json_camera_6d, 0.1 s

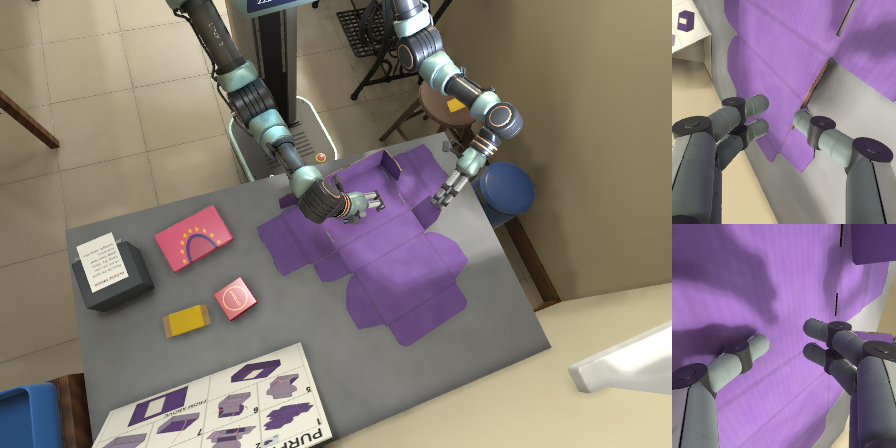R 87 -37 945, 51 4 86, 76 -50 -43, 28, tips 0 -21 143, 12 24 146, -12 24 146. L 265 -60 912, -54 77 34, 31 -19 93, 20, tips 0 16 144, 12 -21 147, -12 -21 147. Base. Camera 895, 11 -33 -94
{"right": {"position": [0.087, -0.037, 0.945], "rotation": [-0.407, -0.868, 0.285, 0.757, -0.495, -0.426], "gripper": 0.028, "thumb": [0.000, -0.021, 0.143], "index": [0.012, 0.024, 0.146], "middle": [-0.012, 0.024, 0.146]}, "left": {"position": [0.265, -0.060, 0.912], "rotation": [-0.779, -0.612, 0.136, 0.309, -0.188, 0.932], "gripper": 0.020, "thumb": [0.000, 0.016, 0.144], "index": [0.012, -0.021, 0.147], "middle": [-0.012, -0.021, 0.147]}, "base": [0.000, 0.000, 0.000]}

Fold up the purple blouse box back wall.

{"right": {"position": [0.082, -0.035, 0.966], "rotation": [-0.403, -0.878, 0.257, 0.765, -0.477, -0.433], "gripper": 0.064, "thumb": [0.000, -0.057, 0.147], "index": [0.012, 0.024, 0.146], "middle": [-0.012, 0.024, 0.146]}, "left": {"position": [0.264, -0.057, 0.914], "rotation": [-0.779, -0.613, 0.128, 0.300, -0.185, 0.936], "gripper": 0.022, "thumb": [0.000, 0.018, 0.145], "index": [0.012, -0.021, 0.147], "middle": [-0.012, -0.021, 0.147]}, "base": [0.000, 0.000, 0.000]}
